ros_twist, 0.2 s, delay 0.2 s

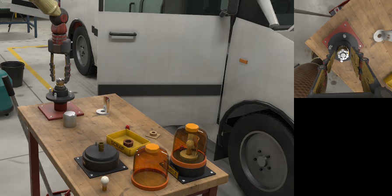R 490 246 171, 0 0 -100, 94 -35 0, 49. Camera 378 -1473 723, 28 89 -35, 96 -27 7

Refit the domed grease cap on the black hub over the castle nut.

twist: {linear: {x: 0.000, y: 0.000, z: 0.000}, angular: {x: 0.00, y: 0.00, z: 0.00}}
gripper: {position: 0.078}
